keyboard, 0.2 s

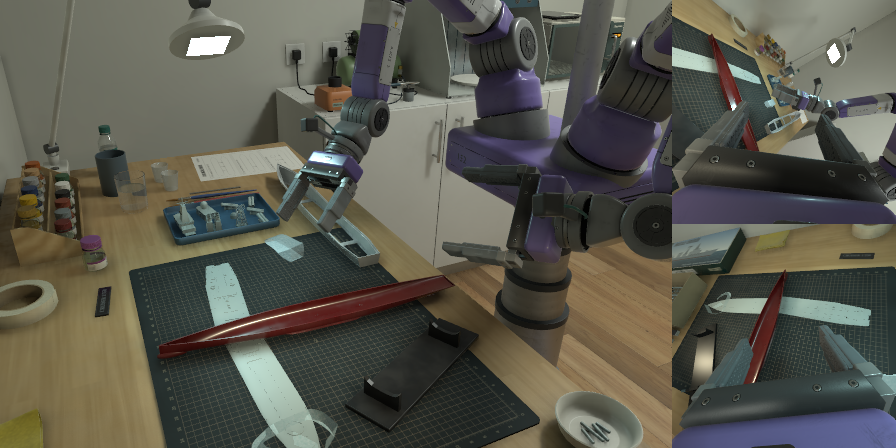R -54 407 860, -48 62 -62, -72 13 68, 94. L 166 302 653, -78 18 59, 30 -73 62, 94. Camera 547, 0 44 90, 100 0 0

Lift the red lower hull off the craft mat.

R> f11 s22 i2 e5 L> a4 f5 s2 i4 e2 l1
